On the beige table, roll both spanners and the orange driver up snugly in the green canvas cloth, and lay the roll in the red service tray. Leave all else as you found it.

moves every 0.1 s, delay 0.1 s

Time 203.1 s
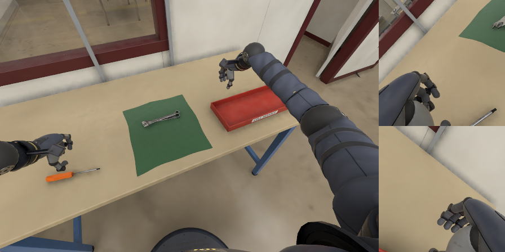C553 R541626409500600501466499594041t515519624i521575625m504575625r488576622l473578609e584584313 L399628313500600500516500401026t516481606i516425608m507456574r490460566l479460559e361566223

R501500500 B496498524
B498498517
R502500500 L501500501 B499498513
hold
R501501500
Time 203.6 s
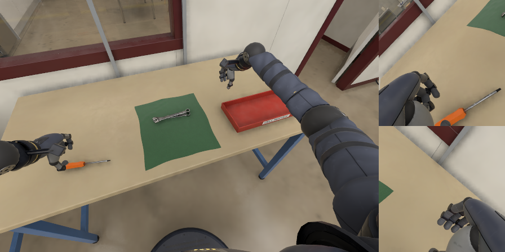C553 R542626409500600501466499594041t515519624i521575625m504575625r488576622l473578609e583584313 L399628314500600500516500401026t516481606i516425608m507456574r490460566l479460559e361566222

hold
hold
B500500500
Lt500501503i500498504m499500503
Lt501507511i500490513m499497518r500502508l500500502
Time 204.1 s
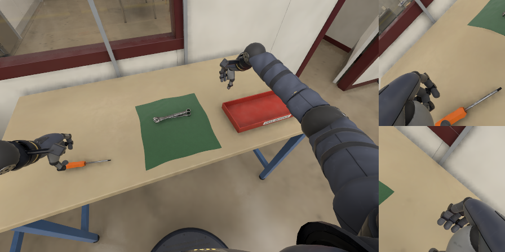C553 R542626409500600501466499594041t515519624i521575625m504575625r488576622l473578609e583584313 L399628314500600500516500401026t516481607i516425608m507456574r490460566l479460559e361566221

Lt501518516i501478516m498484538r499495533l501503520
Lt498526514i504477512m498452546r497461554l498484544
Lt499522507i505482504m499442532r499441546l493448544
Lt500513500m500455512r501441522l490436523
Lt500505498i502497499m500478500r498471503l495456502
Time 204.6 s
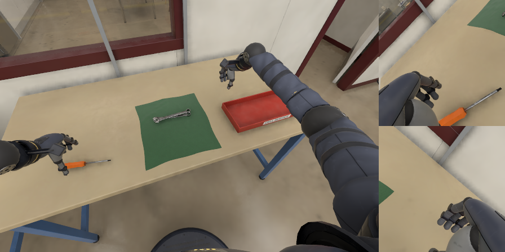C553 R542626409500600501466499594041t515519624i521575625m504575625r488576622l473578609e583584313 L399628314500600500516500401092t516509624i520396625m504407626r489417623l475431609e361566221

Lr499485498l500482495
Ll501493496
Lm500499500l500494497
hold
Ll500497498
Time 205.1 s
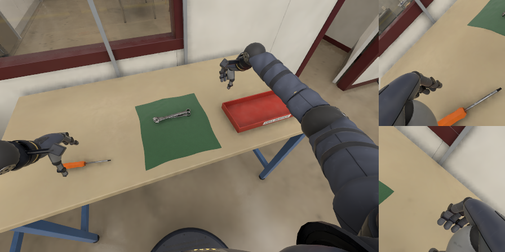C553 R542626409500600501466499594041t515519624i521575625m504575625r488576622l473578609e583584313 L399628314500600500516500401096t516512623i521397625m504394625r488394622l472398603e361566221

hold
R499500500 Lt499490502i500503500m500505500r500504500l500503502
R494502502500499500500 L499503500t500481502i500511500m500512500r500511500l500508504
R489505505500498500500 L499506501m500512500r500511500
R487506506500498500500 L498508502t500487500m500512500r500511500l501507503
